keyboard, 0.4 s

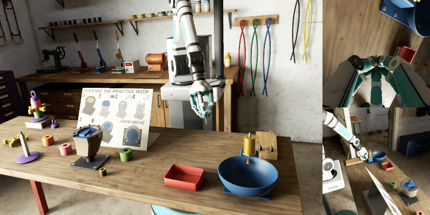R 155 419 1052, 7 89 -45, -80 -22 -55, 4, tips 0 -10 147, 9 -3 148, 6 8 148, -6 9 147, -10 -3 147. Base. Camera 596, -3 33 94, 100 9 0

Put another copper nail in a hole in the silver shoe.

> a112 r25 w4 e14 x4
